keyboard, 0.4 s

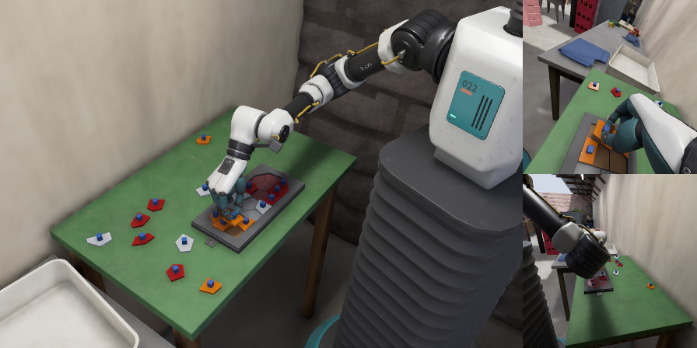R -41 794 801, 14 98 -16, -68 -2 -73, 1, tips 15 36 124, 16 59 125, 7 45 65, -10 41 58, -22 42 52. Base. Camera 1726, 2 64 77, 100 -3 0

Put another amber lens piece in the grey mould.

> d2 f17 s8 q4 x1
